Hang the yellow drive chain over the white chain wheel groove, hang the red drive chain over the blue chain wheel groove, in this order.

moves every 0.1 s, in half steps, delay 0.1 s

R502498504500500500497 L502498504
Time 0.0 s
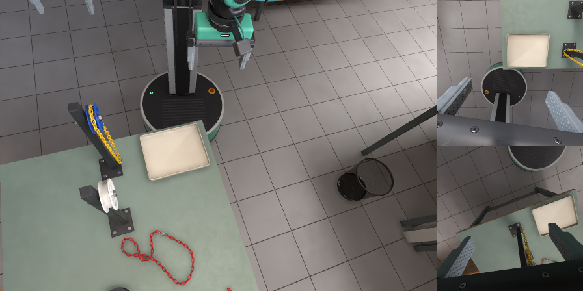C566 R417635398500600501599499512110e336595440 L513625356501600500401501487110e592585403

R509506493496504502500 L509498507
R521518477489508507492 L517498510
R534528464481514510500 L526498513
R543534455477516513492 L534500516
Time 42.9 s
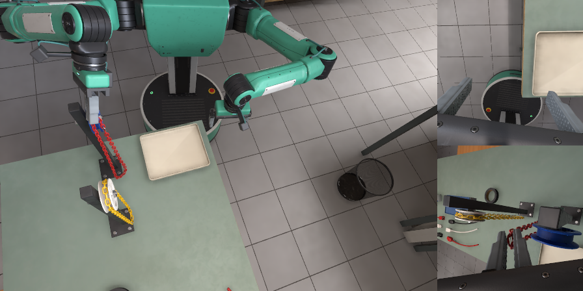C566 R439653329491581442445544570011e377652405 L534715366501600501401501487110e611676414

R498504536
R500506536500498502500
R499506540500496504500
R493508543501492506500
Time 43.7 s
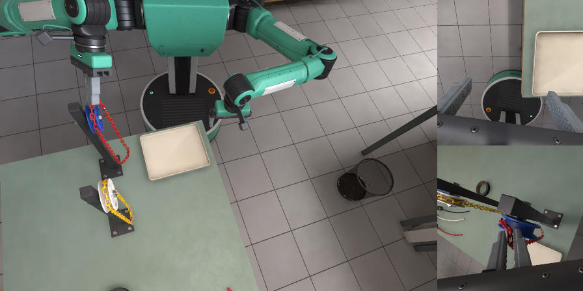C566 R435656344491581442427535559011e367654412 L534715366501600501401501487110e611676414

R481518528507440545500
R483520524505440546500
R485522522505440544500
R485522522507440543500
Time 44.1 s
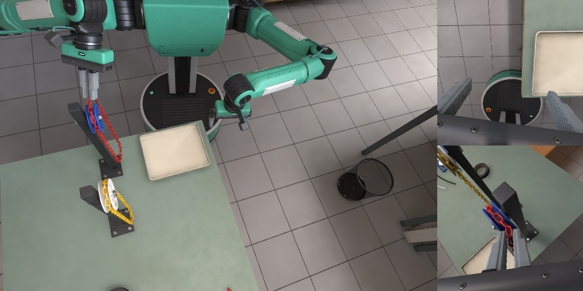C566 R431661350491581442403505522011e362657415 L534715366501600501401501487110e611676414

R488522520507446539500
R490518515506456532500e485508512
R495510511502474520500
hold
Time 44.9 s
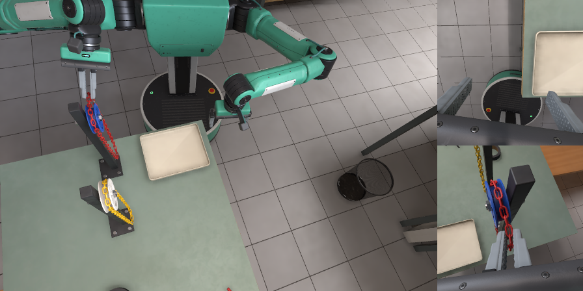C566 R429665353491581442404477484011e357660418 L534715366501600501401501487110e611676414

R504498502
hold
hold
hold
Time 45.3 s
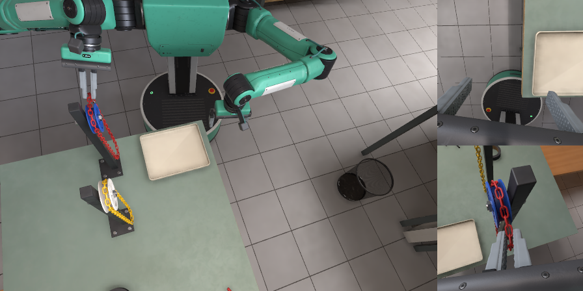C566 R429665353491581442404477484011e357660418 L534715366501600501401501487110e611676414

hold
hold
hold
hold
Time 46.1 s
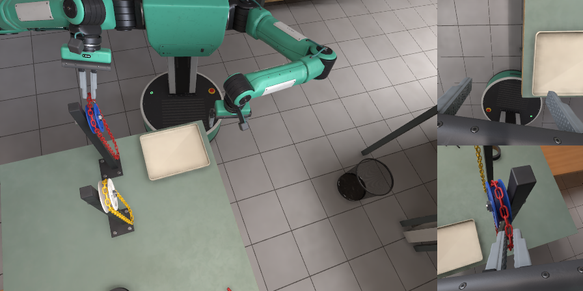C566 R429665353491581442404478484011e357660418 L534715366501600501401501487110e611676414

hold
hold
hold
hold
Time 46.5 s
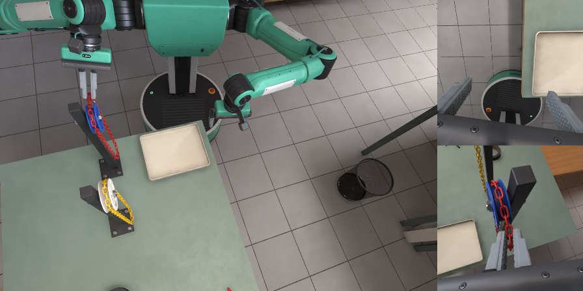C566 R429665353491581442404478484011e357660418 L534715366501600501401501487110e611676414

hold
hold
hold
hold
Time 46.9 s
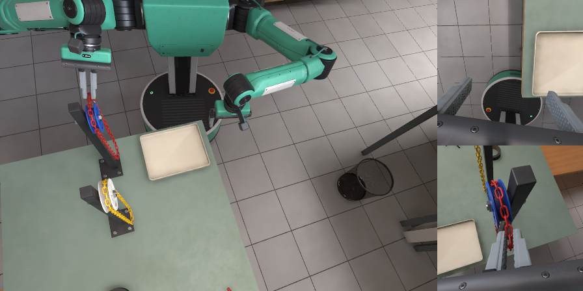C566 R429665353491581442404478484011e357660418 L534715366501600501401501487110e611676414

hold
hold
hold
hold
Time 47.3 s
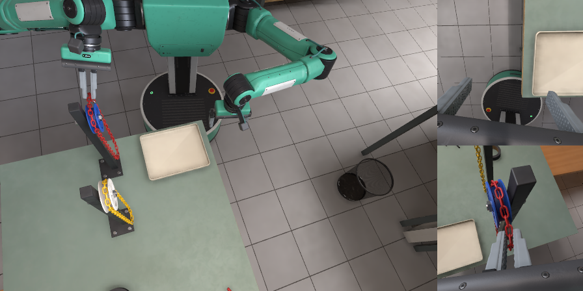C566 R429665353491581442404478484011e357660418 L534715366501600501401501487110e611676414

hold
hold
hold
R502498502500498500522
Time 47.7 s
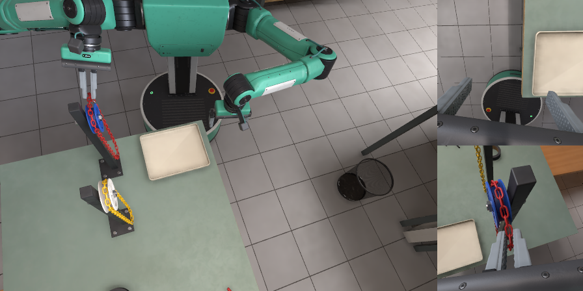C566 R429665353491581442404478484011e357660418 L534715366501600501401501487110e611676414

hold
hold
hold
R505492507
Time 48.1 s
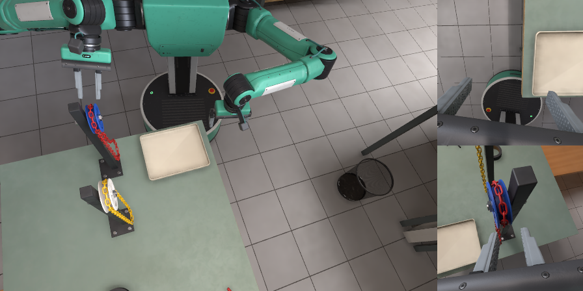C566 R429665353491581442404478483033e357660418 L534715366501600501401501487110e611676414

R514480516500500498500
R529468525500500496500
R544462533497500494500
R557462539497502492505e530460496
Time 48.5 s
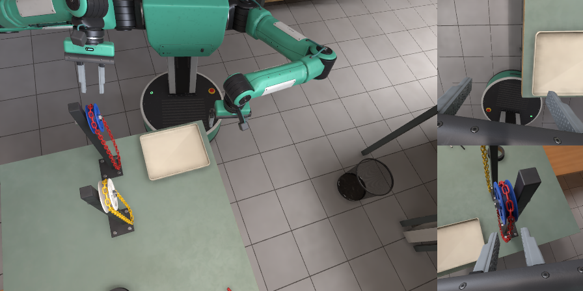C566 R433661356493581442404480483033e359658417 L534715366501600501401501487110e611676414

R570466544497506488500e536454496
R573472542497508488503e541458491
R567480536495506489500e538460497
R552486528495506491500e527460509
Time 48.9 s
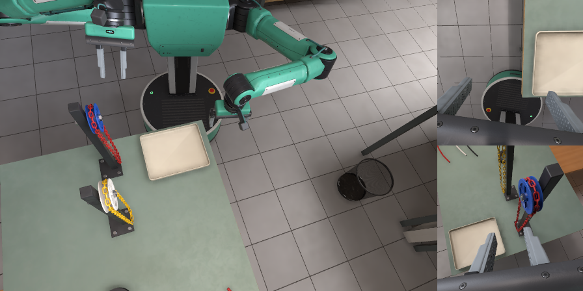C566 R448655364497579439402487488040e366649416 L534715366501600501401501487110e611676414

R526492517e513476509
hold
hold
hold
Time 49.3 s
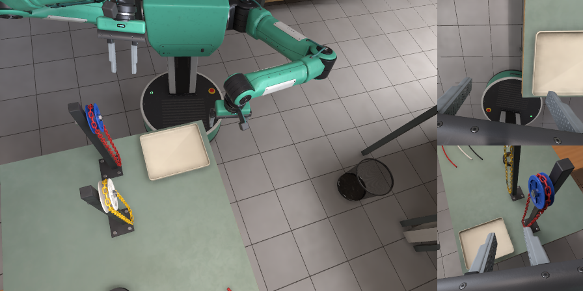C566 R453653367498578438401489490040e370644418 L534715366501600501401501487110e611677414

hold
hold
hold
R500498502
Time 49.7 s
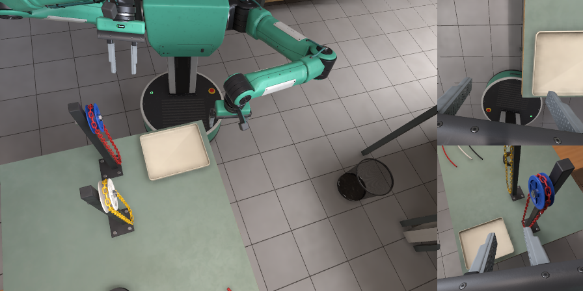C566 R453653367498578438401490490040e370644418 L534715366501600501401501487110e611677414

hold
hold
hold
hold
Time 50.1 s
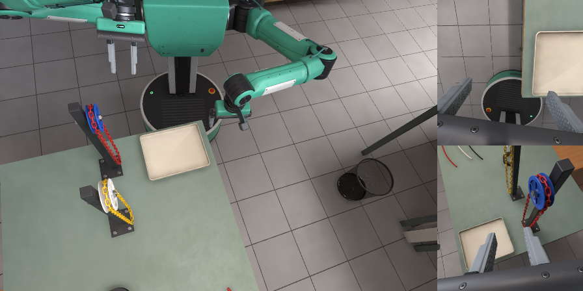C566 R453653366498579438401490490040e370644418 L534715366501600501401501487110e611677414

hold
hold
hold
hold
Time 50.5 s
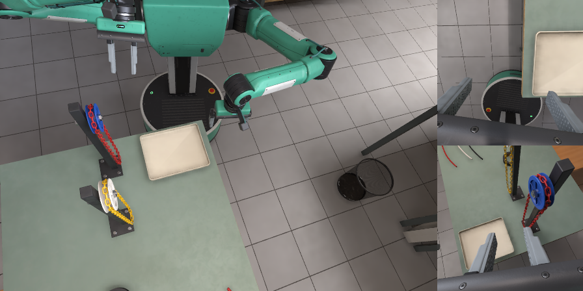C566 R453653366498579438401489490040e370644418 L534715366501600501401501487110e611677414

hold
hold
hold
hold
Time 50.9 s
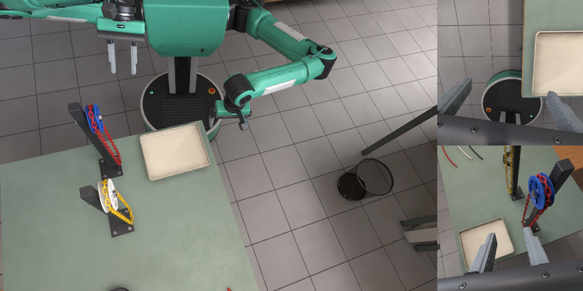C566 R453653366498579438401489490040e370644418 L534715366501600501401501487110e611677414

hold
hold
hold
hold
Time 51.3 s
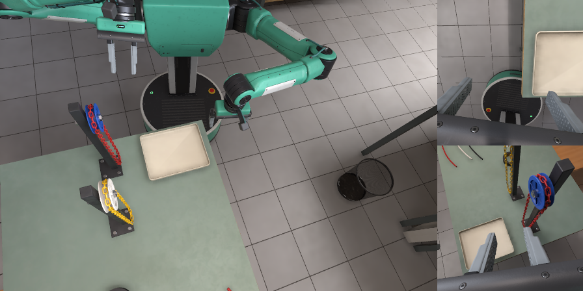C566 R453653366498579438401489490040e370644418 L534715366501600501401501487110e611677414

hold
hold
hold
hold
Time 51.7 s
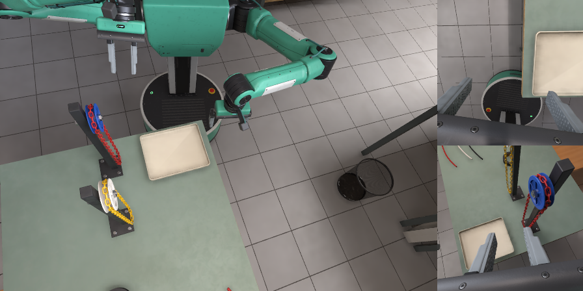C566 R453653366498579438401489490040e370644418 L534715366501600501401501487110e611677414

done
